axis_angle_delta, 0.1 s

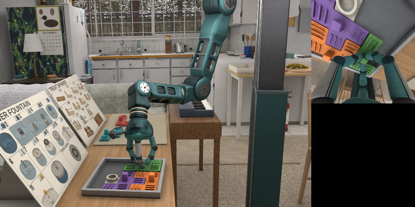R 318 342 842, -3 -3 -100, 13 -99 3, 13, tips 0 -12 151, 14 8 151, -15 9 152. Base. Camera 57 1227 1264, 22 -95 -23, -97 -22 -2

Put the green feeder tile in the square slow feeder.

position: -0.1 0.1 -0.4; rotation: 0.90 -0.43 -0.01 0.1; gripper: 0.0; thumb: 0.0 1.1 -0.6; index: -1.8 -0.6 -1.0; middle: 2.0 -0.8 -1.1
base: 0.0 0.0 0.0
